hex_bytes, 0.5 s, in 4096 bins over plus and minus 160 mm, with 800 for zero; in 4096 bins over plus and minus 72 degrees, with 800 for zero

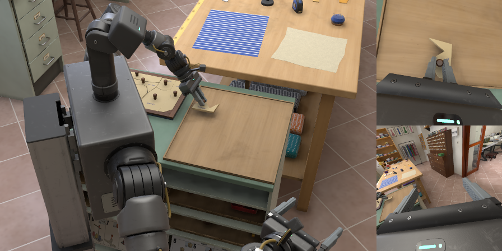R 275 839 672, 70 14 70, 71 -1 -71, 110. L 59 1229 1606, 53 81 -23, -40 0 -92, 16. Base. Camera 2087, 0 65 76, 100 0 0

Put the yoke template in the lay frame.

8008008008008008000008A8803706800800800FFF800800800
